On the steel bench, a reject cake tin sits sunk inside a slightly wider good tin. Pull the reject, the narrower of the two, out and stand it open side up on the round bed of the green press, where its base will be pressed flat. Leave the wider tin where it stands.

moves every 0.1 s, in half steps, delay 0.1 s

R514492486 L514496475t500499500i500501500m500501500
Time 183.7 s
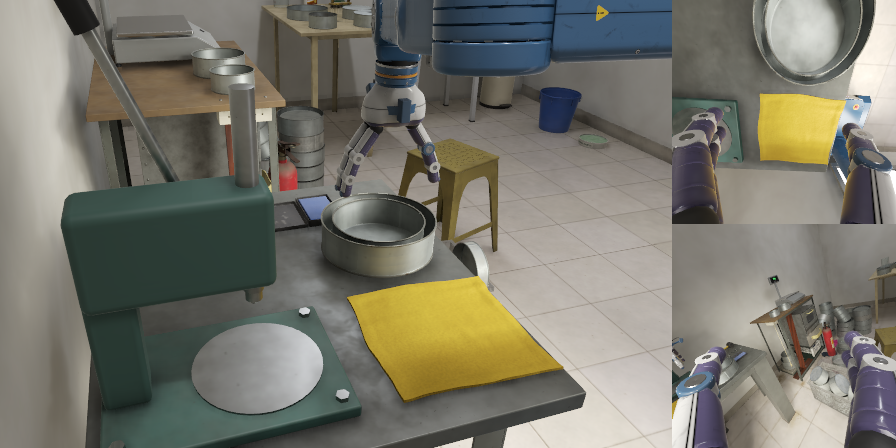C529 R700558549412505547546530583126t500425646i512574647m488574647e789504466 L523590451501600498595500532126t500575645i512426647m488426647e536517369

R519498490e446452556 L503484482508502512500t500488500i500512500m500512500e500394532
Re444440562 L493474497516498530500i500512500m500512500e501402526
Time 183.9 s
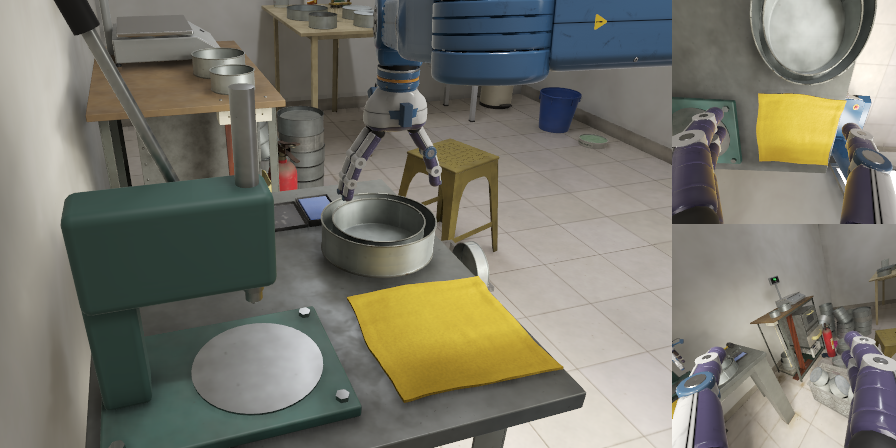C529 R700560549412505547546530583126t500425646i512574647m488574647e789505465 L524590453500600500595500532126t500574646i512427647m488427647e536519369

R516490487498500499500 L520522497515470527500t500493502i500502501m500502501e506362573
L532526506524486533500t500485502i500510502m500510502e507372574
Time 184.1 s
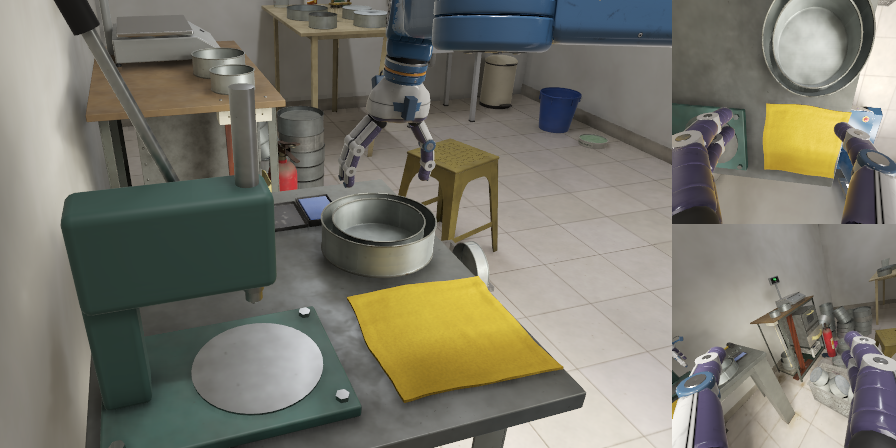C529 R700559550412505547546530583126t500425646i512574647m488574647e788502467 L523588457487599506593510535110t500564646i512437647m488437647e536513369

L496486520531494547500t500500499i500503499m500503499e507398565
L488520491531464525500t500502498i500501499m500501499e504438562
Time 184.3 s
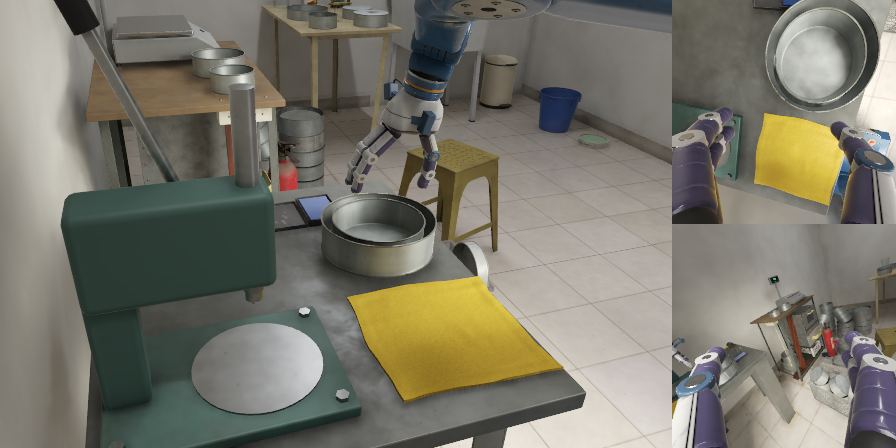C529 R700559550412505547546530583126t500425646i512574647m488574647e788502467 L525591460474596513589519541103t500559648i512439648m488439648e536505373

L494544483530458512500t500504499i500498499m500498499e509410602
L500540496525474512500t500485501i500511501m500511501e521382644
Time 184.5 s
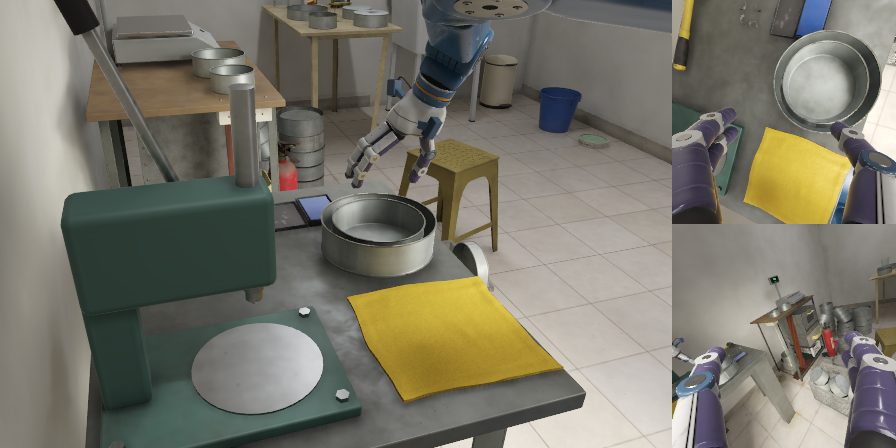C529 R700559549412505547546530583126t500425646i512574647m488574647e788502467 L523595462464592518580520557106t500562646i512439647m488439647e536505374

L500518517519486516500t500499500i500501500m500501500e535376679
L504518523518486515500t500503499i500498499m500498499e547400692
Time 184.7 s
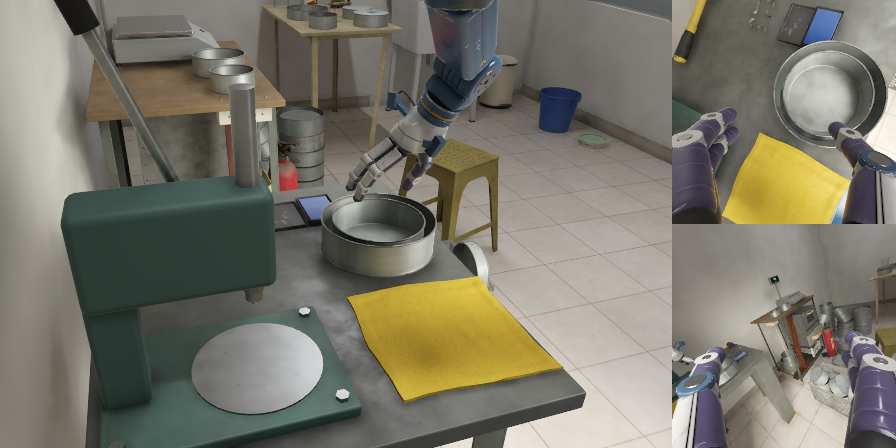C529 R700559549412505547546530583126t500425646i512574647m488574647e788502467 L523598465457587524575519564094t500555647i512444648m488444648e536498381

L503518525518484515500
L501518526518484515500
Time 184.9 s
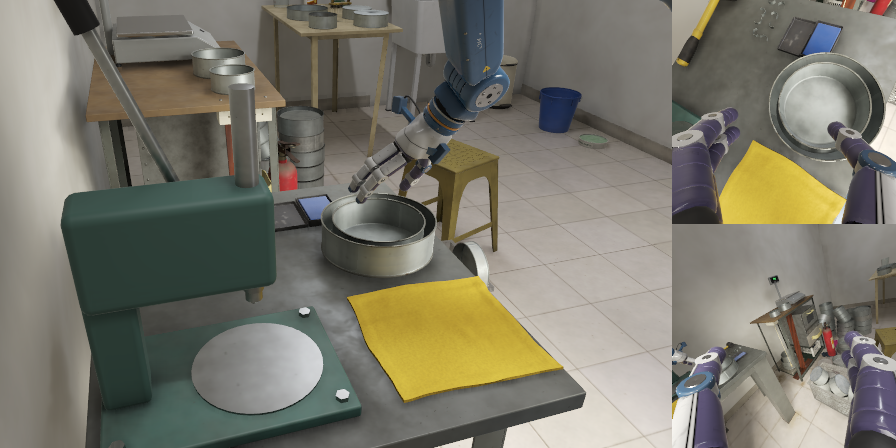C529 R700559550412505547546530583126t500425646i512574647m488574647e788503467 L523600469449582527569520570104t500561646i512440647m488440647e541487402

L500522528519484516500
L500522532521484517500
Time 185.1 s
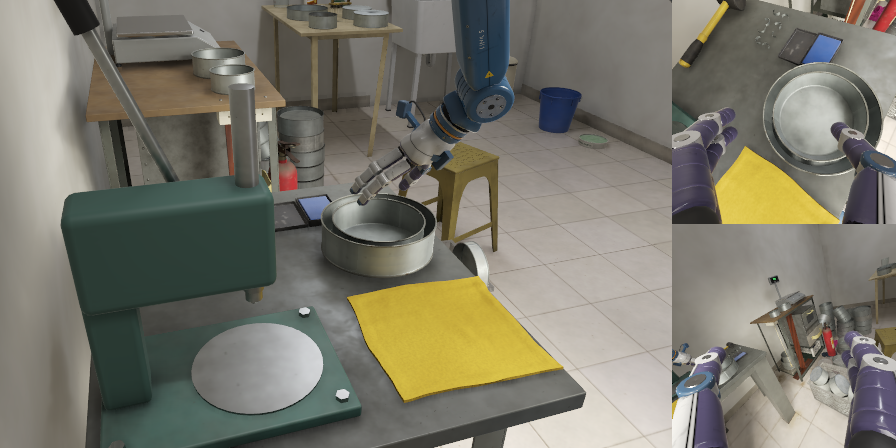C529 R700559549412505547546530583126t500425646i512574647m488574647e788503467 L523603473443577529564519575106t500562646i512439647m488439647e546485416

L501526537526482521500
L501528541532482523500
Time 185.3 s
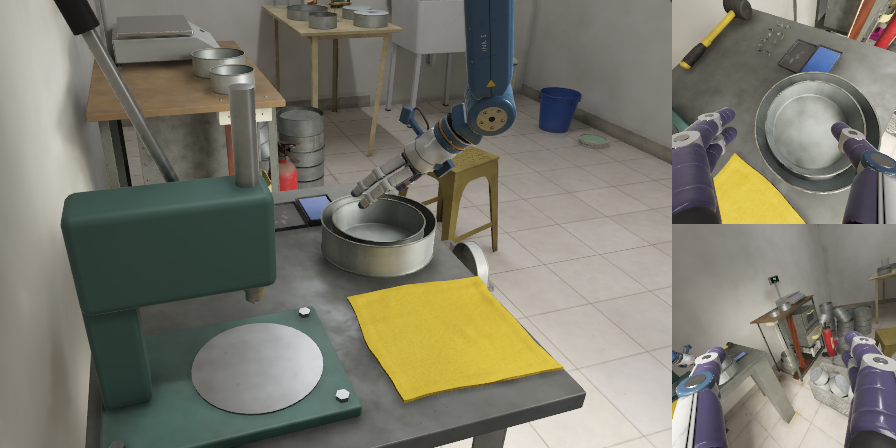C529 R700559549412506547546530583126t500425646i512574647m488574647e788503467 L523605476438572531559517579106t500562646i512439647m488439647e549485423

L504528540534484522500
L503526536535486520500
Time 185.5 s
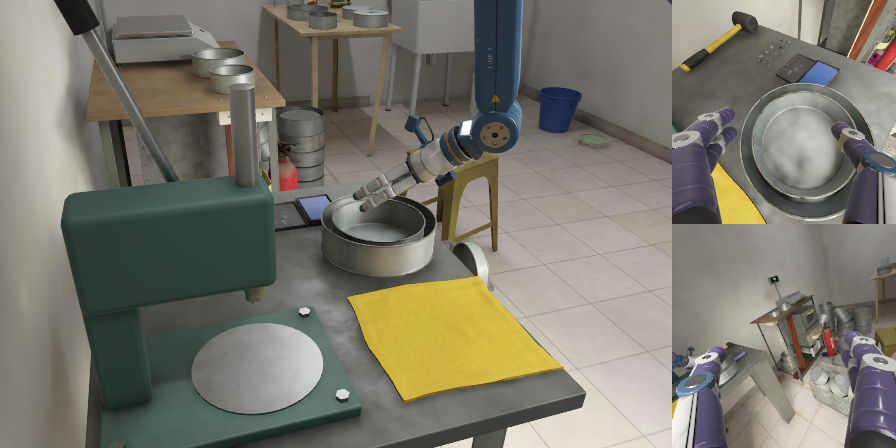C529 R700559550412505547546530583126t500425646i512574647m488574647e788503467 L523609482429561535552511585106t500562646i512439647m488439647e560493442

L502518522526490515500
hold
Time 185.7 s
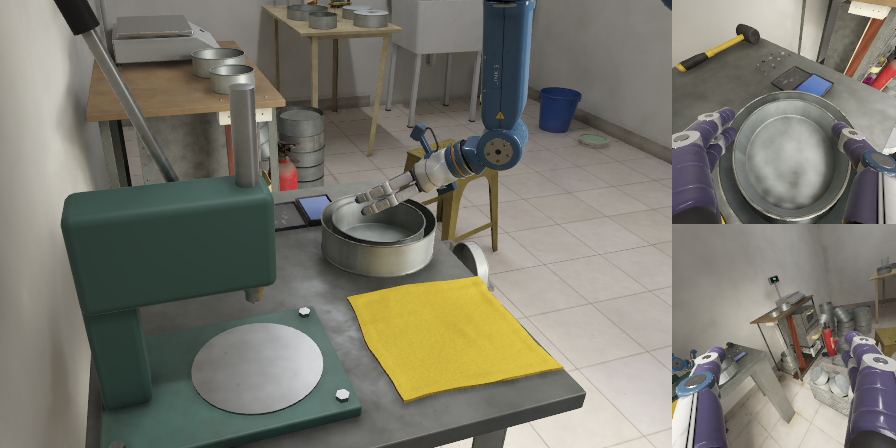C529 R700559550412506547546530583126t500425646i512574647m488574647e788503467 L524611485425554538548506587106t500562646i512439647m488439647e564496447

L500498496503498503500
L498496493
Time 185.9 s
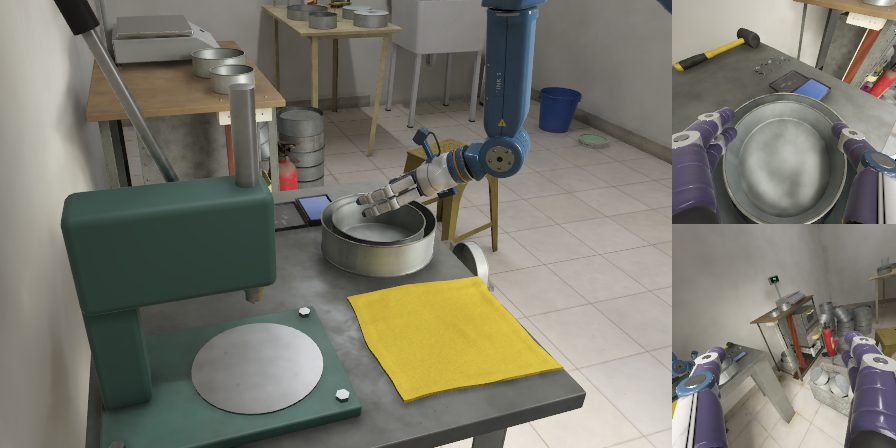C529 R700559550412505547546530583126t500425646i512574647m488574647e788503467 L524611486424552539547504588106t500562646i512439647m488439647e567500450

hold
hold
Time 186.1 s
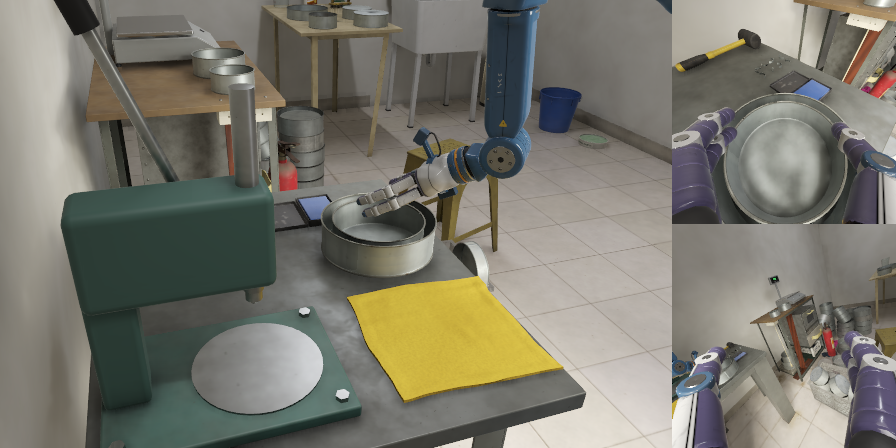C529 R700559549412505547546530583126t500425646i512574647m488574647e788503467 L524611486423551539547504588106t500562646i512439647m488439647e567500450

hold
hold
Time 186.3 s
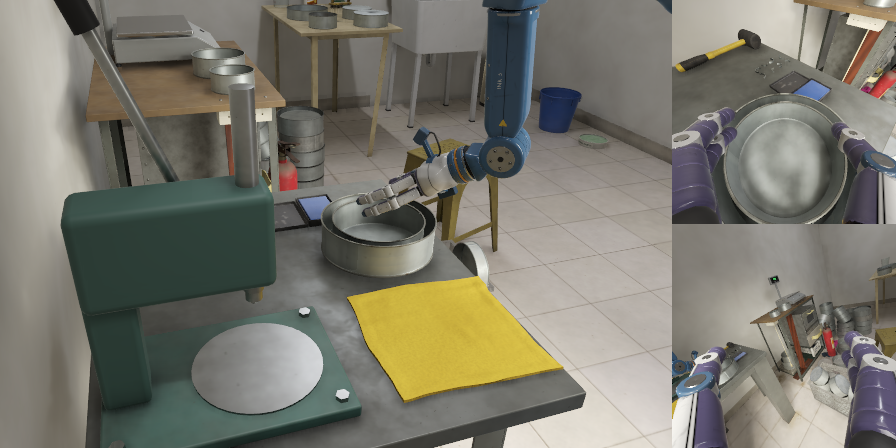C529 R700559550412505547546530583126t500425646i512574647m488574647e788503467 L524611486423551539547504588106t500562646i512439647m488439647e567500450

L497496490
hold
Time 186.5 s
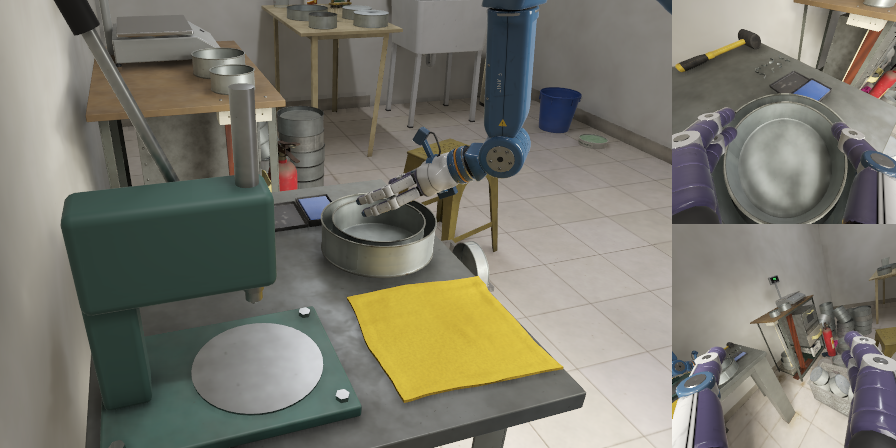C529 R700559550412505547546530583126t500425646i512574647m488574647e788503467 L524611486423551539547504588106t500562646i512439647m488439647e566500450

hold
hold
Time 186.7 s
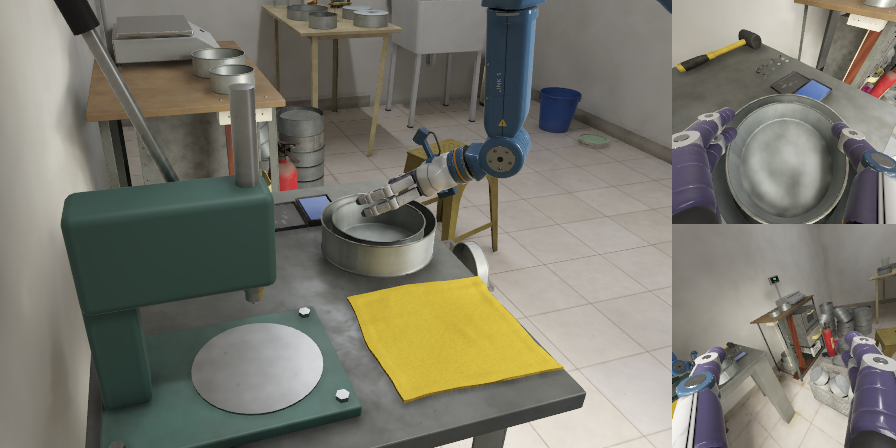C529 R700559549412505547546530583126t500425646i512574647m488574647e788503467 L524611485423551539547504588106t500562646i512439647m488439647e566500450

L496518494
L493538495
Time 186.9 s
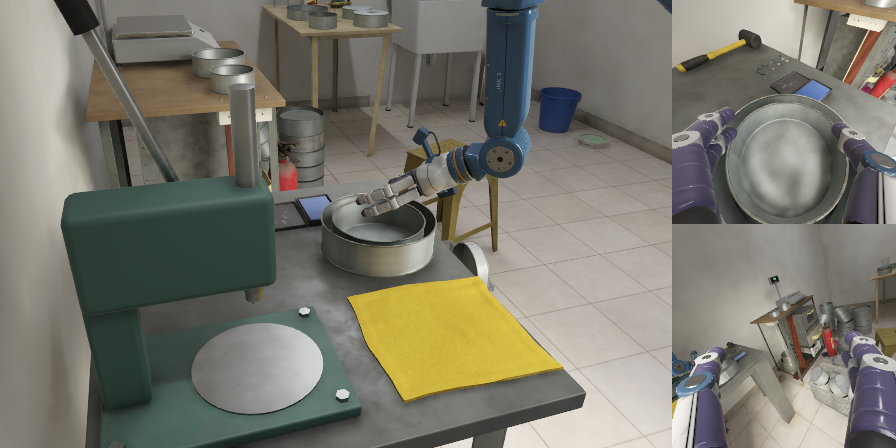C529 R700559549412505547546530583126t500425646i512574647m488574647e788503467 L524611485423551539547504588106t500562646i512439647m488439647e566500450

L495552496
L500552496
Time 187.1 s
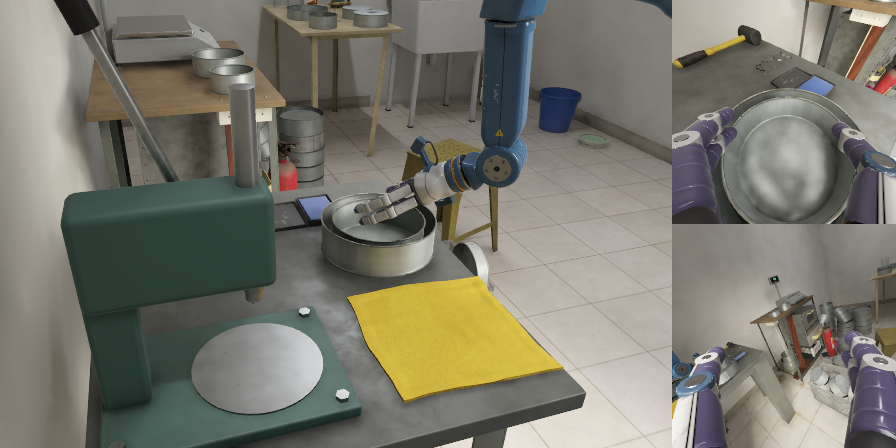C529 R700559549412505547546530583126t500425646i512574647m488574647e788503467 L523616485423551538547504588106t500562646i512439647m488439647e566503451

L500546494
L500534496
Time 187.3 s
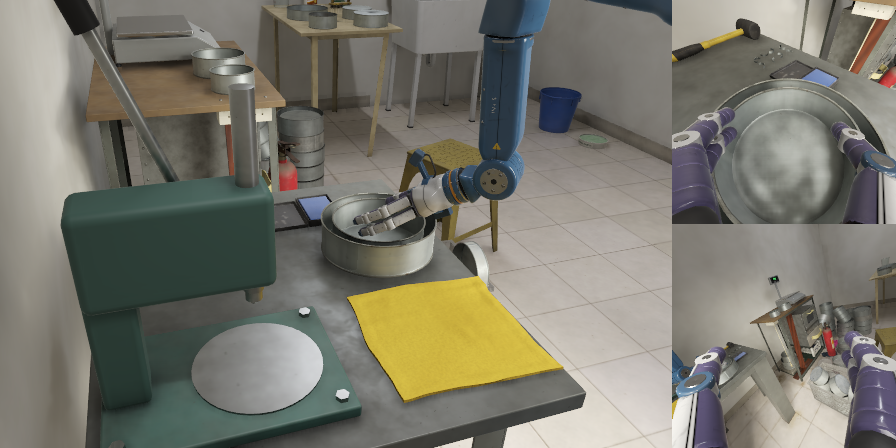C529 R700559550412505547546530583126t500425646i512574647m488574647e788503467 L523622485423551538547504588106t500562646i512439647m488439647e568509453

L500528496
L502524494
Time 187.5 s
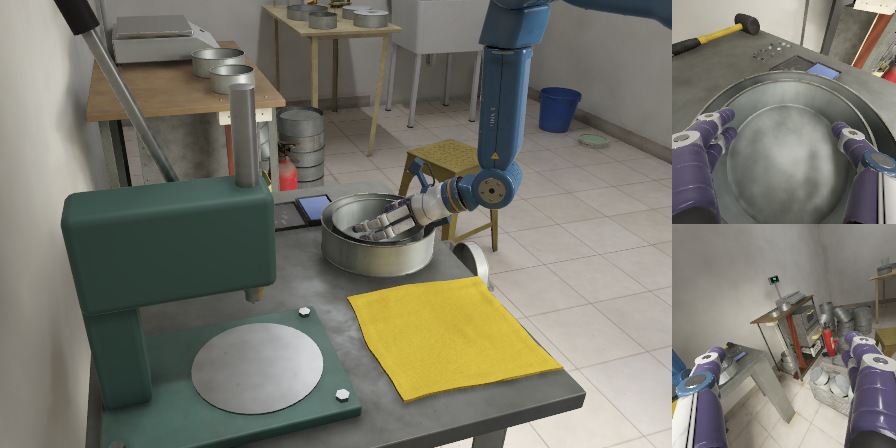C529 R700559550412505547546530583126t500425646i512574647m488574647e788503467 L523625485423551538547504588106t500562646i512439647m488439647e568513454

L500514494
hold
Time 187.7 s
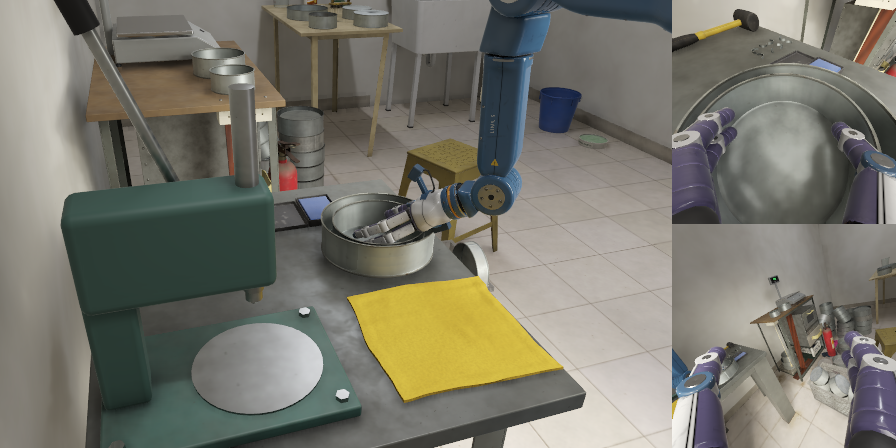C529 R700559549412505547546530583126t500425646i512574647m488574647e788503467 L523628485423551538547504588106t500562646i512439647m488439647e569516454

hold
hold
Lt500504501i500493500m500493500
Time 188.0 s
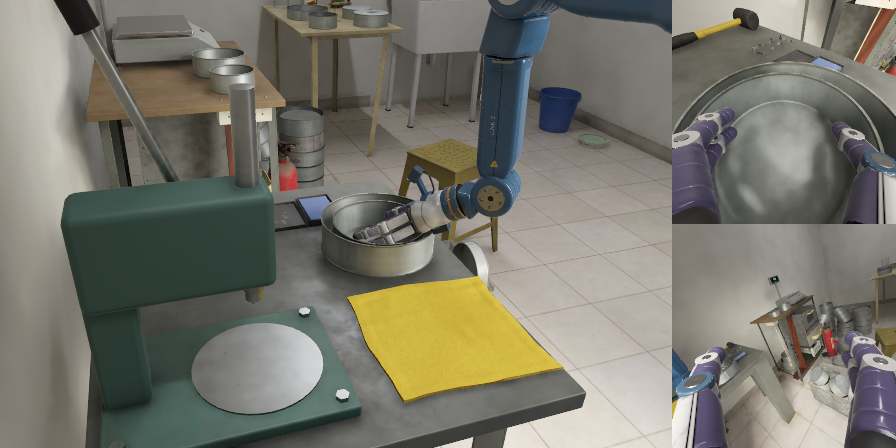C529 R700559549412505547546530583126t500425646i512574647m488574647e788503467 L523628485423551539547504588106t500562646i512439647m488439647e569516454

Lt500510499i500485497m500485497
Lt500510498i500485496m500481494
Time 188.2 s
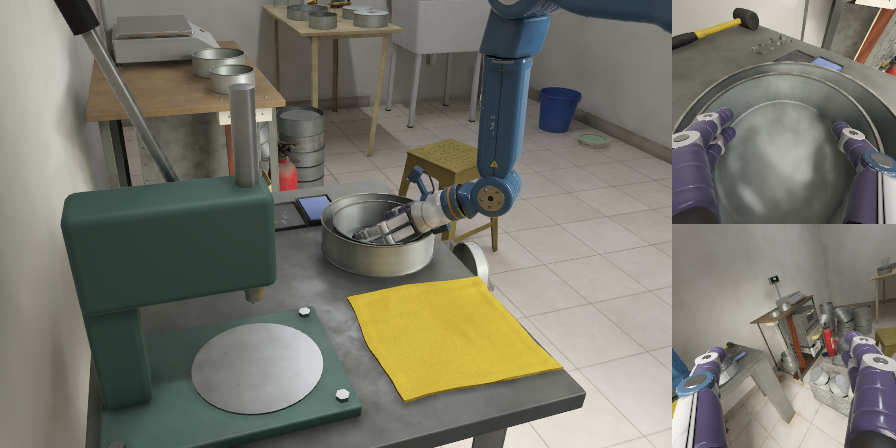C529 R700559550412505547546530583126t500425646i512574647m488574647e788503467 L523628485423551538547504588117t500567646i512432646m488432646e569516454

Lt500511496i500485495m500484494
Lt500510497i500488496m500488495
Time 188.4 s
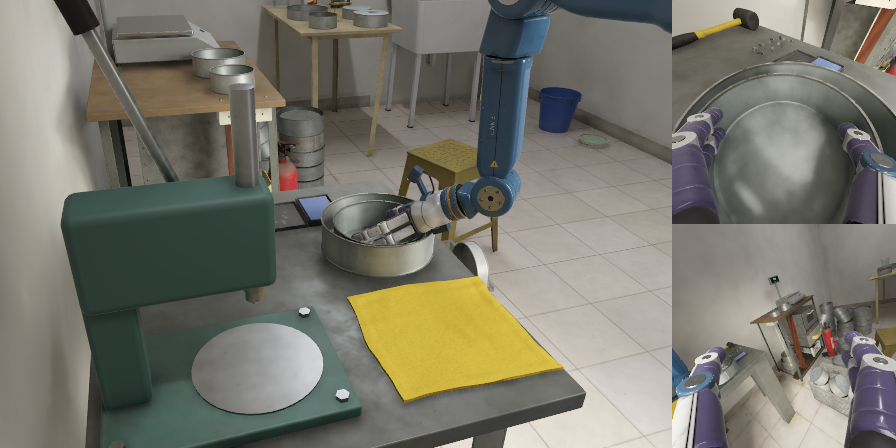C529 R700559550412505547546530583126t500425646i512574647m488574647e788503467 L523628485423551538547504588126t500571645i512425644m488424643e569516454

Lt500509497i500490497m500489496
Lt500510496i500486494m500488495
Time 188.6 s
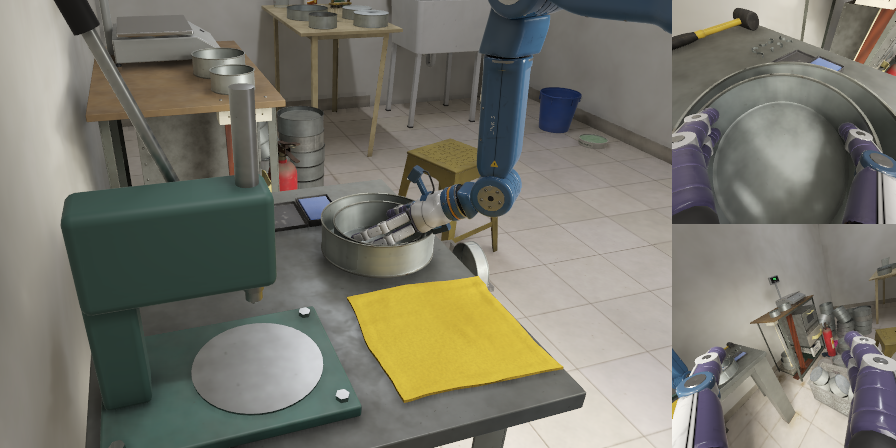C529 R700559549412505547546530583126t500425646i512574647m488574647e788503467 L523628485423551539547504588126t500570646i512423644m488421643e569516454

L500498496500500500500t500516492i500480489m500486493
Lt500522488i500477486m500480488
Lt500527485m500478485
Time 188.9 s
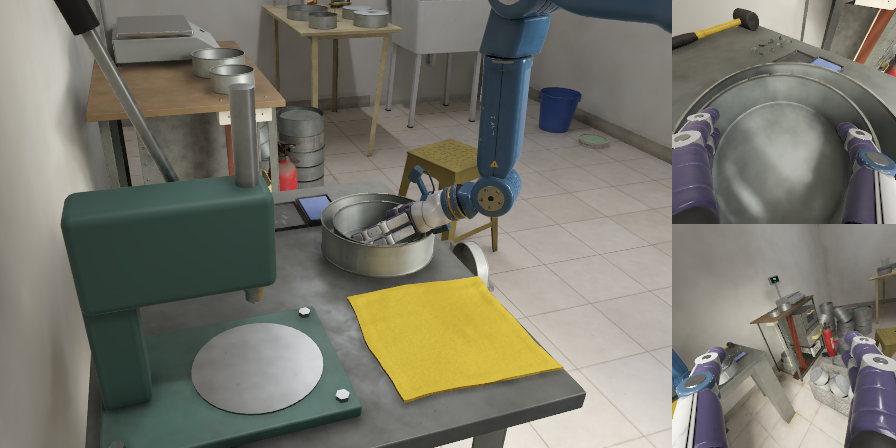C529 R700559549412505547546530583126t500425646i512574647m488574647e788503467 L523628485423551539547504588126t500569646i512423645m488421644e569516454

Lt500531482
hold
L500494496
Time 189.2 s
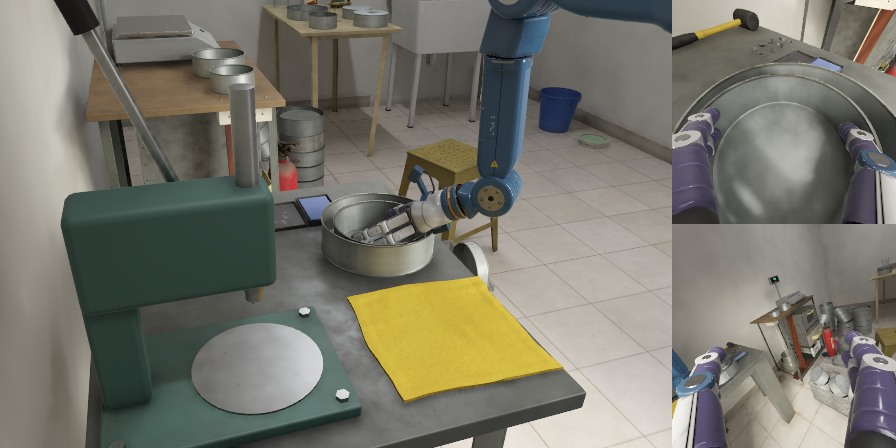C529 R700559549412505547546530583126t500425646i512574647m488574647e788503467 L523628485423551539547504588126t500572645i512425646m488423644e569516454

L500476496
L498450495t500523489i500477487m500486494
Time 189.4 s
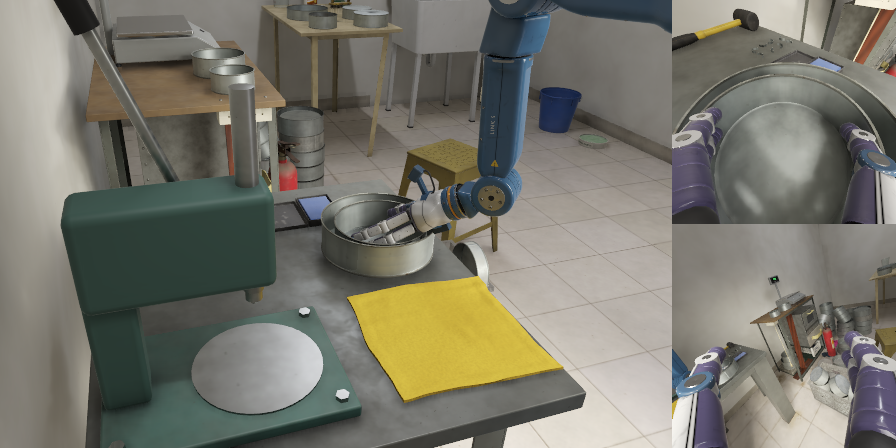C529 R700559550412505547546530583126t500425646i512574647m488574647e788503467 L523627485423551539547504588126t500572645i512425646m488424644e569516454

L500424496500496500500t500527487m500484492
L498406493500488500500t500529483m500480489
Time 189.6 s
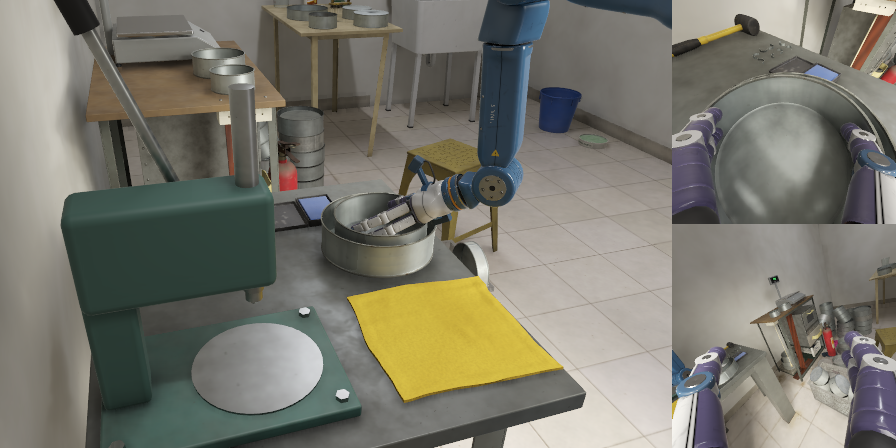C529 R700559550412505547546530583126t500425646i512574647m488574647e788503467 L523621485424552539547504588126t500573645i512425646m488424645e568512453

L494412476500478500500t500534477i500477486m500477486
L490430455499468502500t500529480i500479485m500477487
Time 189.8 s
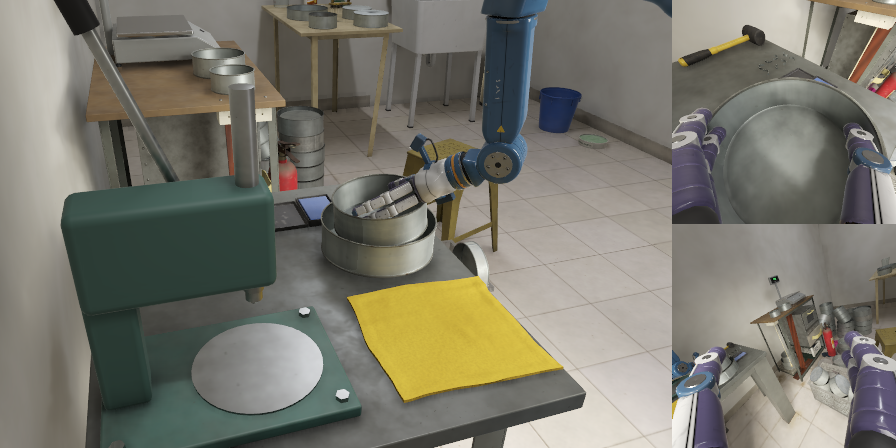C529 R700559549412505547546530583126t500425646i512574647m488574647e788503467 L523611485422552535542503591126t500578644i512410638m488428647e567502451

L484456438499464502500t500528479i500496497m500476488
L480480430499462502500
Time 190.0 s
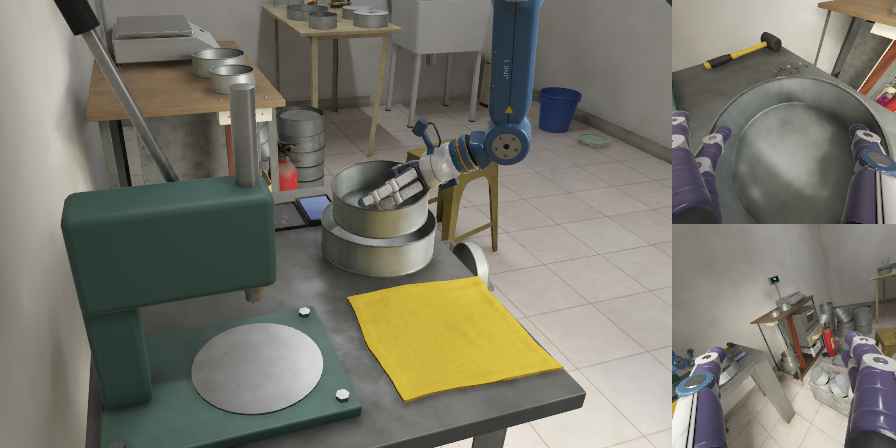C529 R700559549412505547546530583126t500425646i512574647m488574647e788503467 L521604478417552522528504596126t500582642i512399630m488433648e567493448

L480496425499462502500
L480500425499462502500
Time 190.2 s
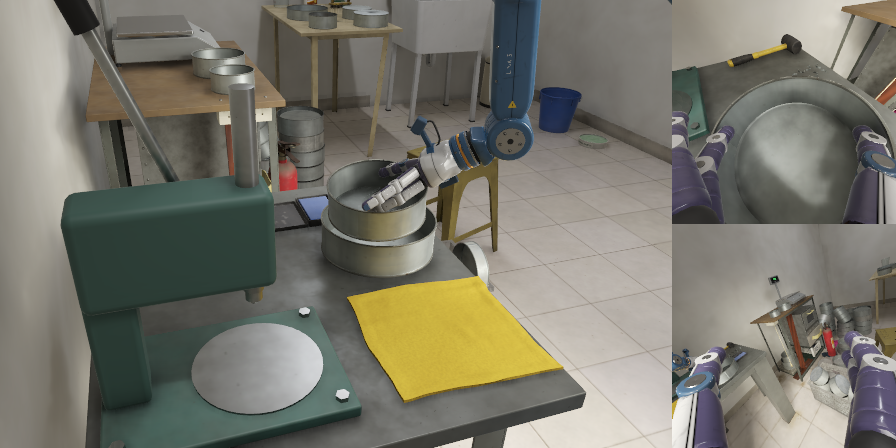C529 R700559549412505547546530583126t500425646i512574647m488574647e788503467 L519604472416552514519504598126t500585640i512401632m488436649e566493447

L481502428499462502500
L483502429499462502500
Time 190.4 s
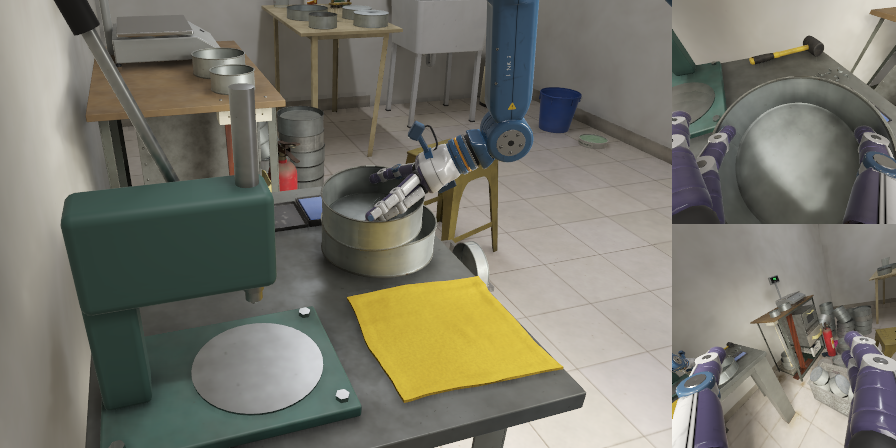C529 R700559550412505547546530583126t500425646i512574647m488574647e788503467 L517604465414552503506504600126t500586639i512402632m488436650e565493446

L481504428499462502500
L481504428500462500500
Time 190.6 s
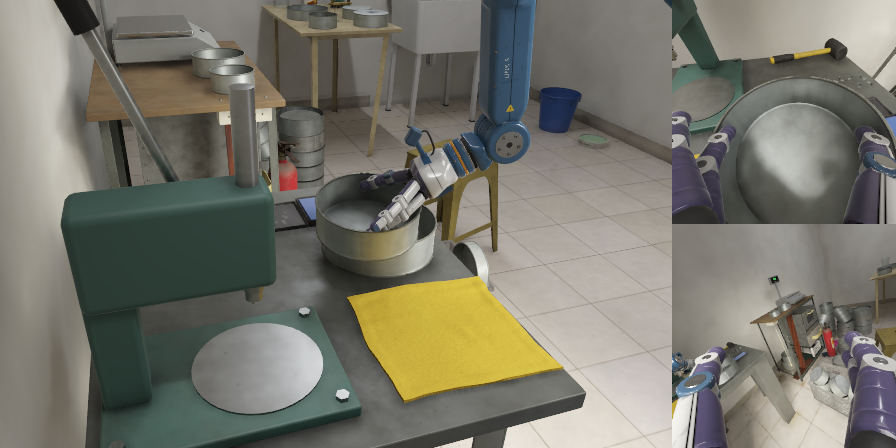C529 R700559550412505547546530583126t500425646i512574647m488574647e788503467 L516605458415551491492504600126t500586639i512402632m488437650e563494445

L481506428500464500500
L480508425499464502500
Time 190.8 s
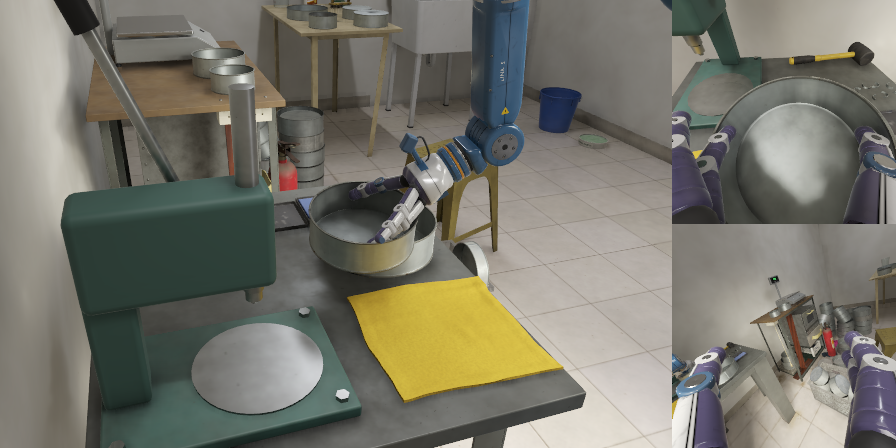C529 R700559550412505547546530583126t500425646i512574647m488574647e788503467 L514606451417552480479503598126t500586639i512402632m488437650e560495443

L478512418497462501500
L477514418497464501500
